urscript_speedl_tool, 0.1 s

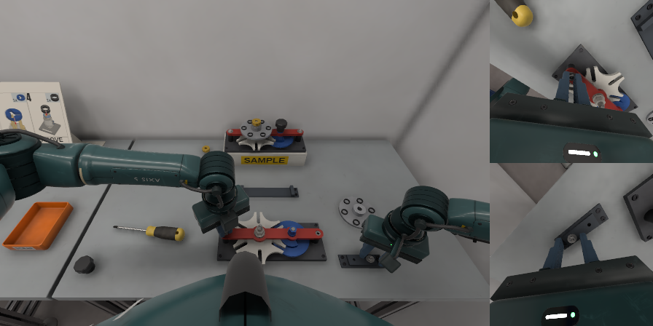R 308 539 211, -1 100 -1, -89 -1 45, 33. L -49 498 259, 0 100 1, 86 0 50, 10. Base. Head 0 46. Camera 566, 0 72 70, 100 0 0

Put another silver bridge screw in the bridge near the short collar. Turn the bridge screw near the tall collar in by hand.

speedl(in_tool([0.004, -0.012, -0.040, 0.10, 0.04, 0.00]), a=5) # right
rq_move(179) # right
speedl(in_tool([0.000, 0.000, 0.000, 0.00, 0.00, 0.00]), a=5) # left
rq_move(255) # left
set_base([0.000, 0.000, 0.00])
set_head([0.00, 0.00])
